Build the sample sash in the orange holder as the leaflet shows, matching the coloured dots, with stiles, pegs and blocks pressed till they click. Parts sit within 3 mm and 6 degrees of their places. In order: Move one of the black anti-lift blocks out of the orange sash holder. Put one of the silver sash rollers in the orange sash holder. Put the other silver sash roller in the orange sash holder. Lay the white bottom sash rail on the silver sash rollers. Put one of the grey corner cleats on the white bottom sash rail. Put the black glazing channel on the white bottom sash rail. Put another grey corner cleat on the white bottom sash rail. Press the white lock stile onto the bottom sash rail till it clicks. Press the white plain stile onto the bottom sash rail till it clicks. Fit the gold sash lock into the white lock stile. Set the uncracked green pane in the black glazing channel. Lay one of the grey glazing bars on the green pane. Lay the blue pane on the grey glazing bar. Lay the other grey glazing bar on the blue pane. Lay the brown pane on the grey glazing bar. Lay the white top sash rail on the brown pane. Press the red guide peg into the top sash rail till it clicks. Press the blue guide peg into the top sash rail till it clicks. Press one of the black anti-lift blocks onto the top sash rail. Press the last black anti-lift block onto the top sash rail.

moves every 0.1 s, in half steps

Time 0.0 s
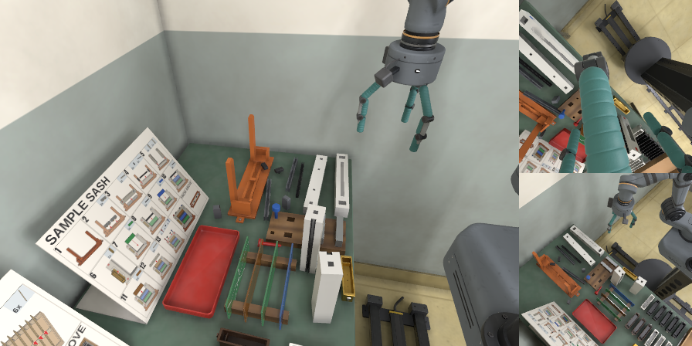C539 R576602405501600500598499480128e612510363

hold
R500494500
R500480500e500482500
R500464500e500464500
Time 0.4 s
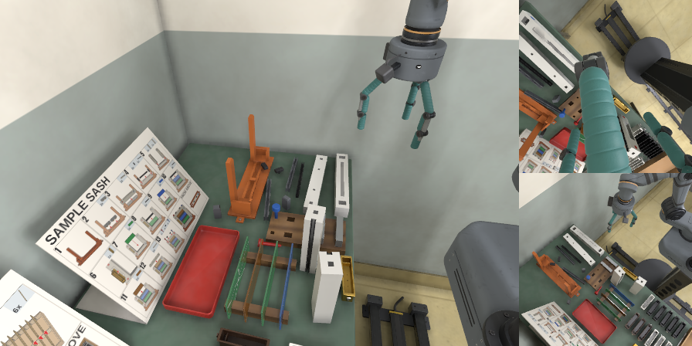C539 R576599406501600500598499480128e612509362

R500456500e500456500
R500458500e500458500
R500466500e499460502
R500482500e499474502
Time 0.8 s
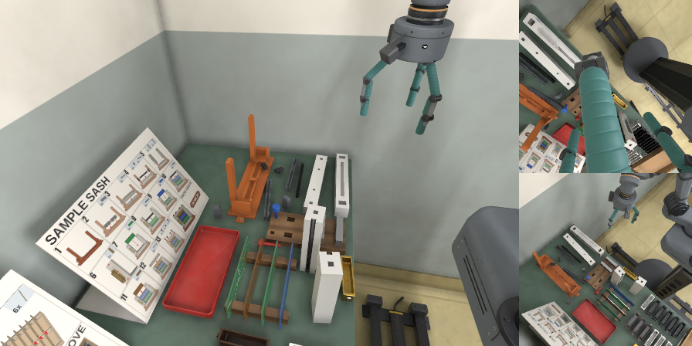C539 R576591405501600500598499480128e612500363

hold
hold
hold
hold
hold
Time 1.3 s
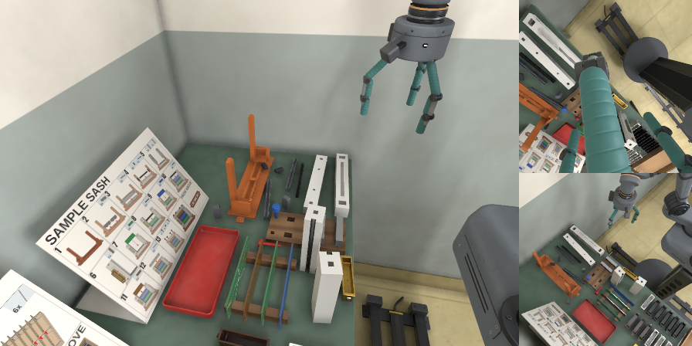C539 R576591405501600500598499480128e612499363

B501500502
B502500508
B504500515
B507500522
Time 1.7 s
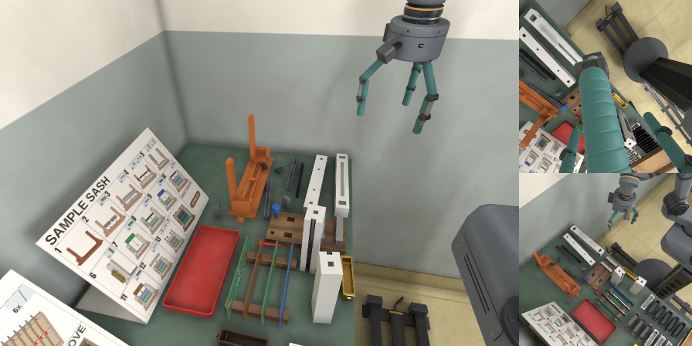C539 R573591405501600500598499483128e610499363

B509500528
B511499534
B513499540
B516499546
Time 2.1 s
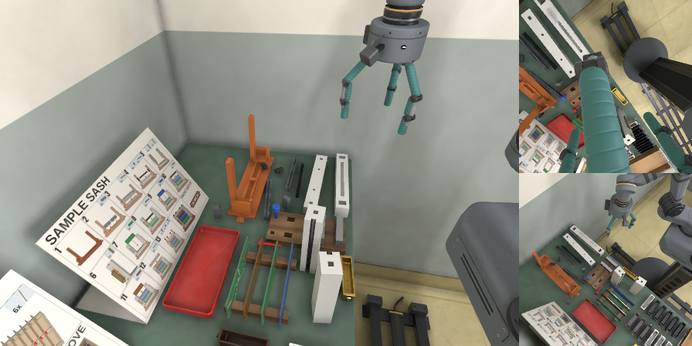C539 R562591404501600500600499493128e605499366

R498500500 B518497552
B521496557
B523496562
B525494567
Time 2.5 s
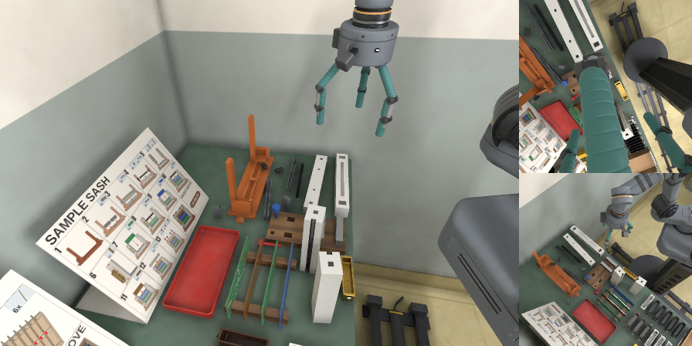C539 R547591401501600500599499511128e596499371

B526491570
B527489574
B529488577
B530486579
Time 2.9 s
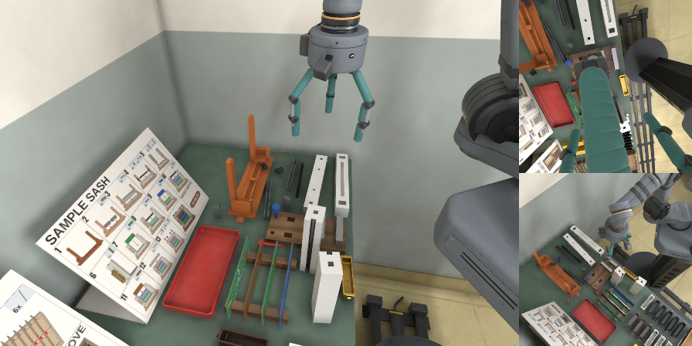C539 R532591394501600500594499533128e586499375

B530482581
B530480584
B530478585
B528476586
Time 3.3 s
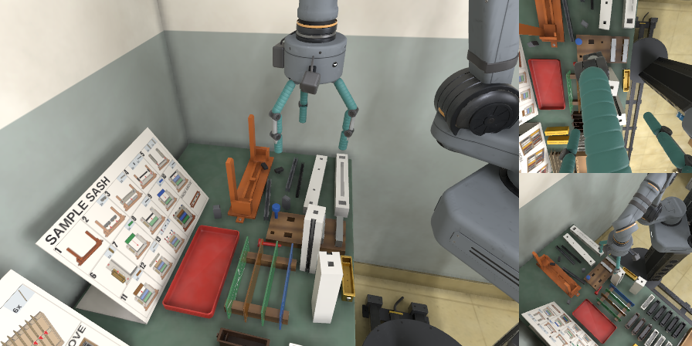C539 R522591383501600501583499556128e578499379

B526474586
B524473585
B522472583
B520471582
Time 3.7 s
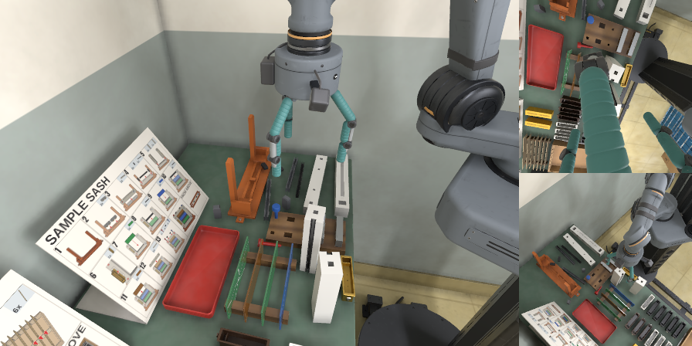C539 R518591369501600501566499575128e573499379

B517471580
B514472578
B512473574
B510474571
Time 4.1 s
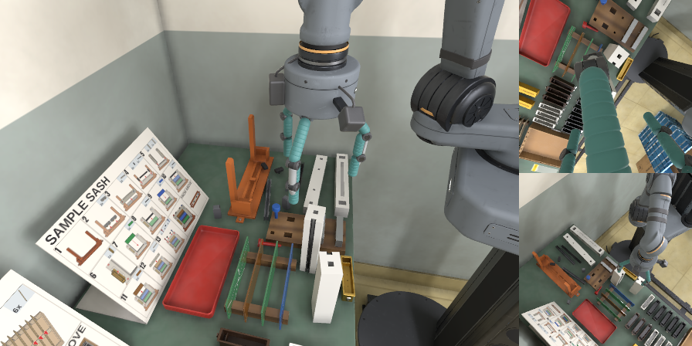C539 R521591355501600501547499588128e572499377

B508476567
B506478563
B504480557
B502482552
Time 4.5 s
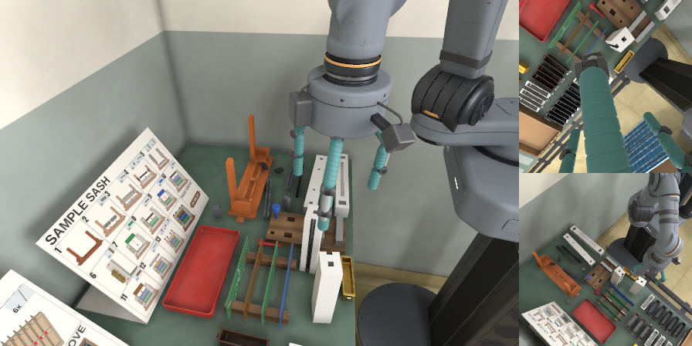C539 R528591343501600501530499595128e573499375

B501484547
B501487542
B501489535
B501491528
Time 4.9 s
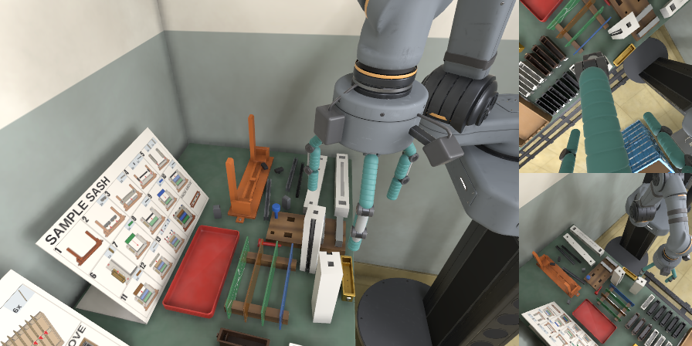C539 R534591335500600501519499598128e576499372

B500493522
B499496516
B500499509
hold
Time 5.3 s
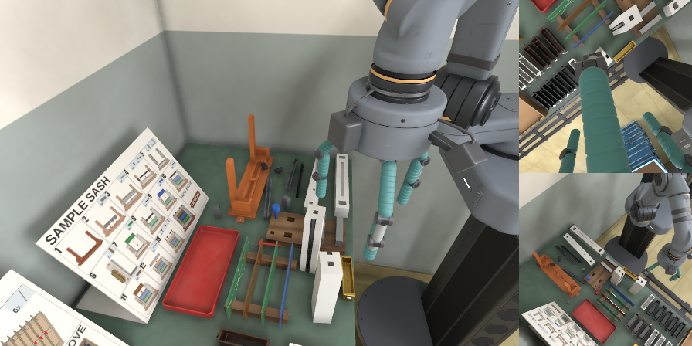C539 R536591332500600501515499599128e577499371

hold
hold
hold
hold
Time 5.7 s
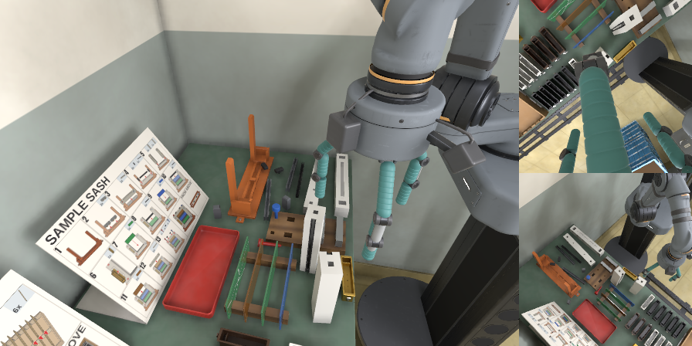C539 R536591332500600501515499599128e577499371

hold
R492516527500496500460
R486532557500494500460
R477542582500492500460
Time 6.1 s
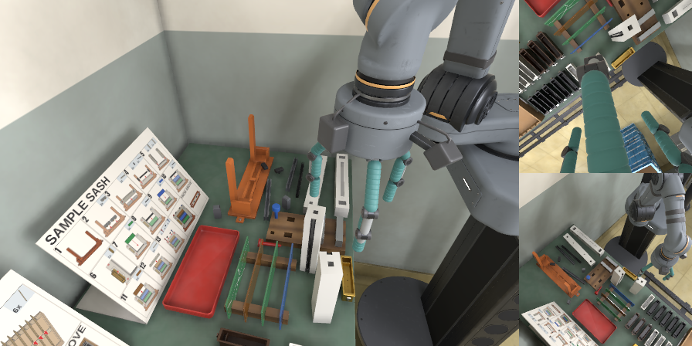C539 R534596340500600501512499599118e576499374

R474548591500490500460
R473552596500488500460
R475552595500490500460
R473552598500490502460
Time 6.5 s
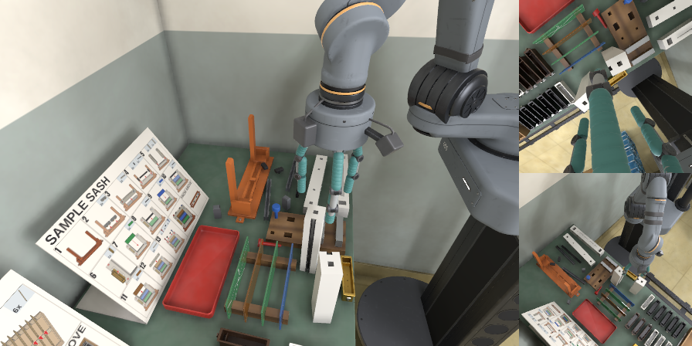C539 R529607361501600501504499600083e572499382

R473550598500490502460
R475550597500490502462
R475552597500490502500
R473552596500490500500
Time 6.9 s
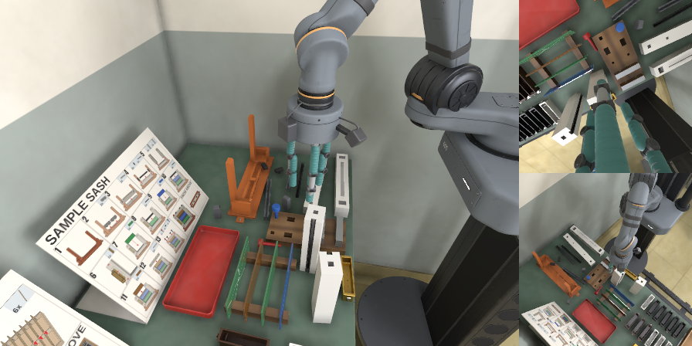C539 R523618382501600500496500600047e565502391

R473550598500488500500
R473550596500488502500
R473550598502490501500
R475552597502490501500
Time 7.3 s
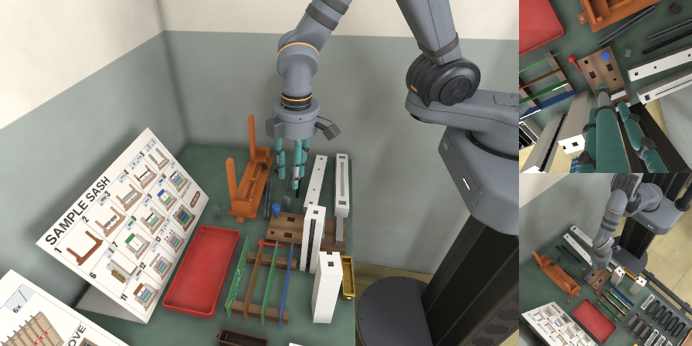C539 R518629402501600500487500599041e554507402

R475552595500490502500
R473550596500490502500
R473550598500490502500
R475550597500488502500
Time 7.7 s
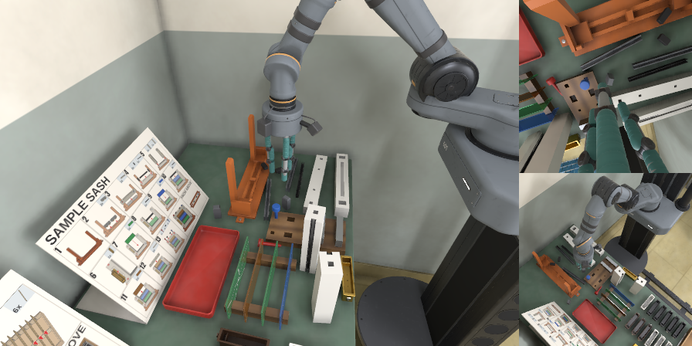C539 R512641423501600499479501598041e545516416

R473550598502488501500
R473550598502490501500
R473552596500490502500
R473552596500490502500
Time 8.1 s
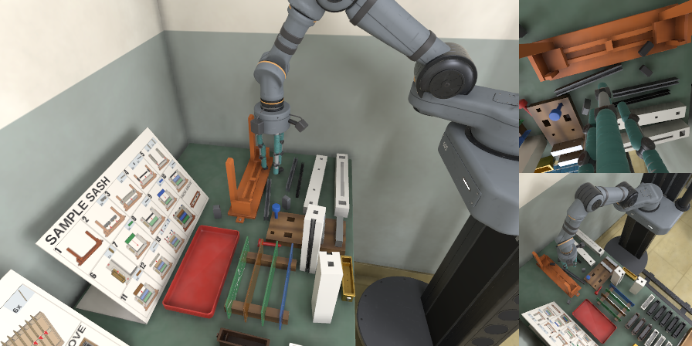C539 R507652444501600499471501596041e539529430

R473550598503490503500
R475548595503490503500
R476546591500490502500
R478540576500490502500
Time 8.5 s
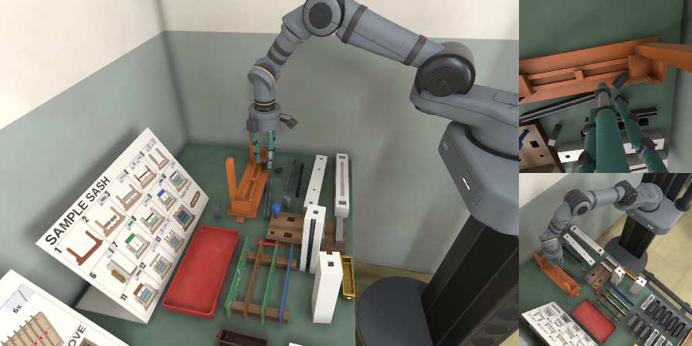C539 R502663464501600499464502593041e537544444

R483530554
R488514528502498501500
hold
hold
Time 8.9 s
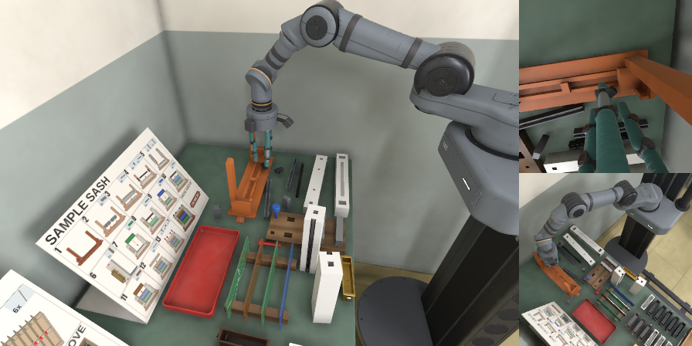C539 R500666469501600499462501592041e537551448

hold
R506516499502498501500
R510532498
R508538498500498500500
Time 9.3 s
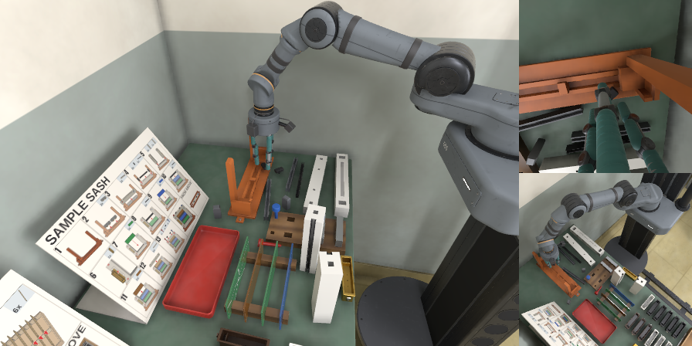C539 R501670469500600500461500592041e536552448

R502534500
R500520500
hold
hold
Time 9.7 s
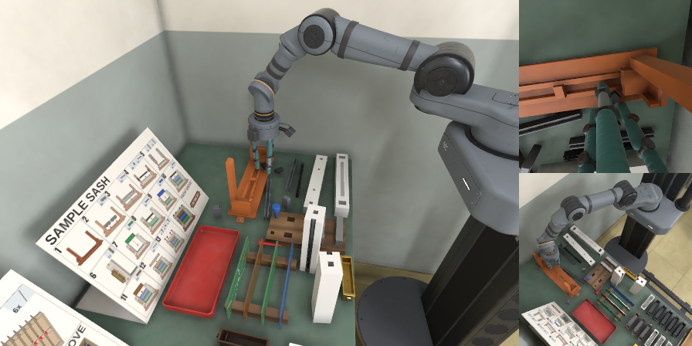C539 R501674469500600500461500592041e536556448

R500500500500500500460
hold
hold
hold
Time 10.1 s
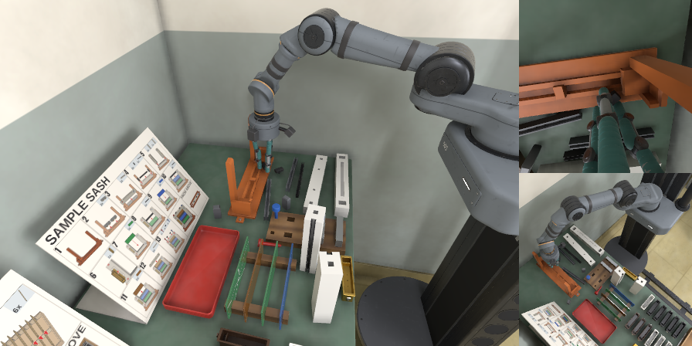C539 R501674469500600500461500592021e536556448

hold
hold
hold
hold
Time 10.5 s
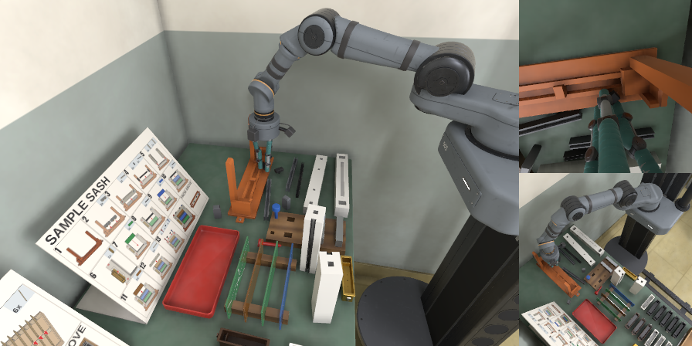C539 R501674469500600500461500592019e536556448

hold
hold
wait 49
R500474500
R502446500
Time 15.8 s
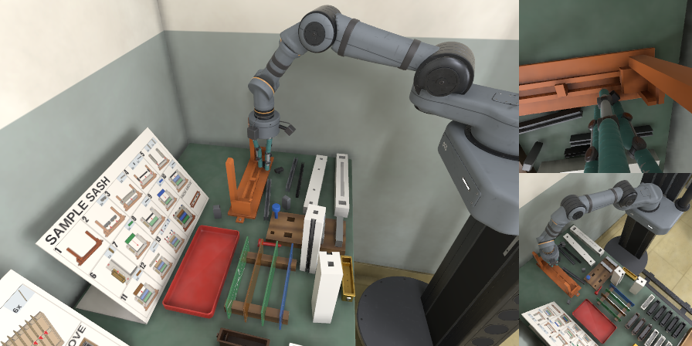C539 R501670469500600500461500592019e536554448

R503430497
R508436490500504498500
R517454461500512498500
R530476431500518498500
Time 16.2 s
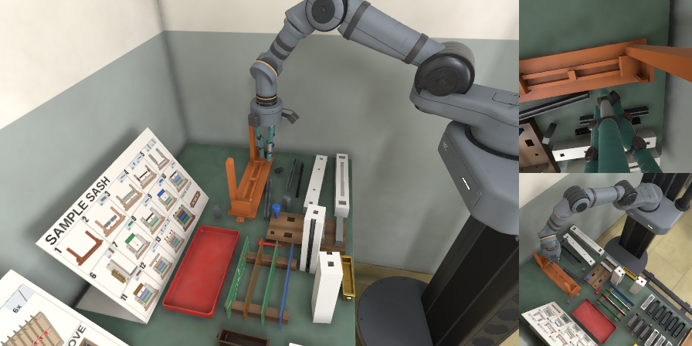C539 R504658463500600500466500594019e539542445

R537486410500522498500
R540490405498524499500
R540492405498524499500
R540492407498524499500
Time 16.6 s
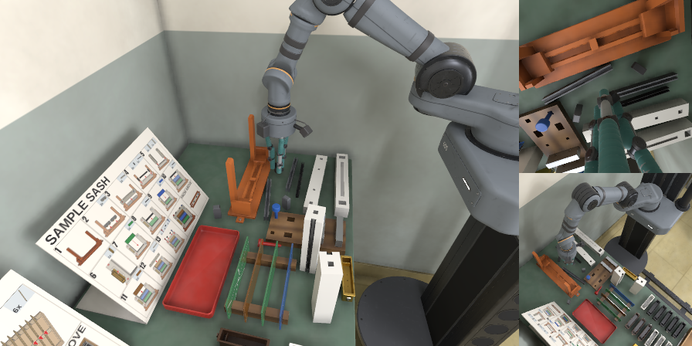C539 R512656443500600500483500599019e539531434

R542490405500524498500
R542490405500524498500
R539498403498524499500
R540510405498526499500
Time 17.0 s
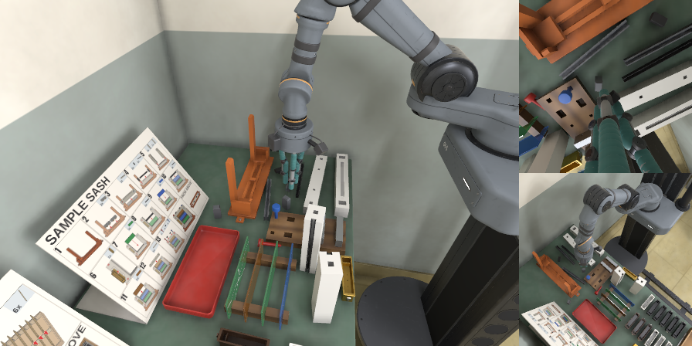C539 R521655422500600500501500600019e539524421

R539526410500526498500
R535538417500524498500
R529544429500522500500
R525544444500518500500e479538452
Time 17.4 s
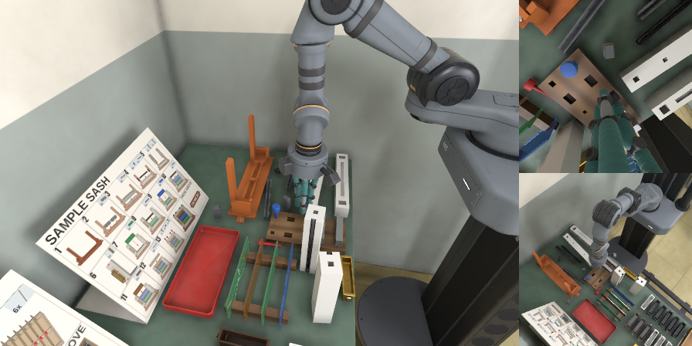C539 R529663406501600501518499598019e532529407

R514538466498510500500
R505534488498504500500
R500522498
R500508500
